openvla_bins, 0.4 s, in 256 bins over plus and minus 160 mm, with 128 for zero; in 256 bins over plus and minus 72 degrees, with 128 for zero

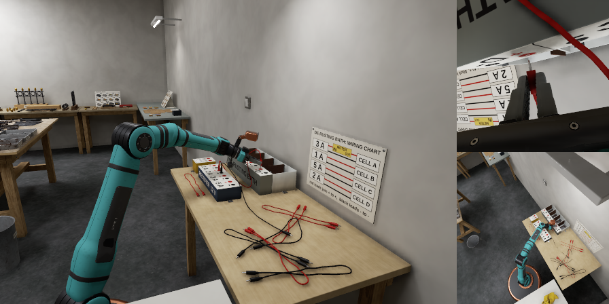R 164 56 1479, 91 39 13, -1 -28 96, 10. Camera 619, 1 -96 -28

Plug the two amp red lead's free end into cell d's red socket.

128 134 130 128 128 128 0
